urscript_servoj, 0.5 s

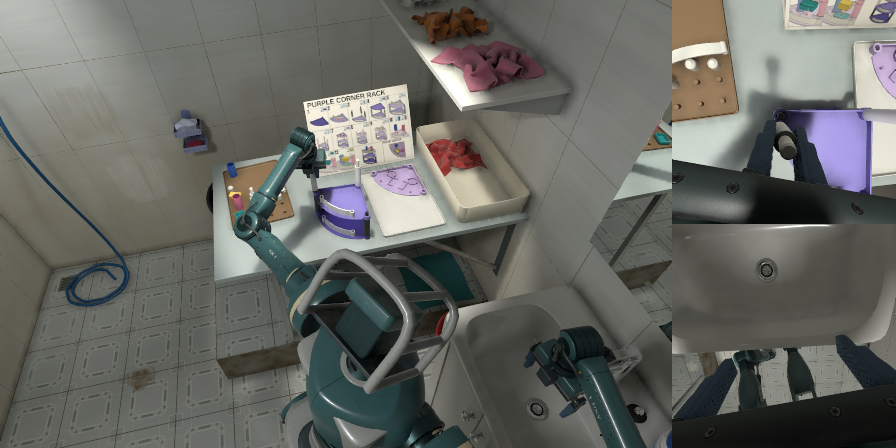R joints 107 52 -85 117 -73 101 -103, 381 -202 181, 0 0 -100, -18 -98 0, 110. L joints 90 102 -63 81 -104 99 30, 289 709 209, 21 27 -94, 82 -58 2, 20. Torso joints 349. Base. Camera -171 -304 1165, 31 60 -74, 85 -52 -6
servoj([1.8612, 0.9133, -1.4849, 2.0347, -1.2656, 1.7709, -1.8058]) # right
rq_move(0) # right
servoj([1.5731, 1.7818, -1.1053, 1.4217, -1.8191, 1.7280, 0.5287]) # left
rq_move(210) # left
set_torso([0.349])
set_base([0.000, 0.000, 0.0000])

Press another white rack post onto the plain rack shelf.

servoj([1.5543, 1.7453, -1.1093, 1.3574, -1.8480, 1.6953, 0.4983]) # left
rq_move(255) # left
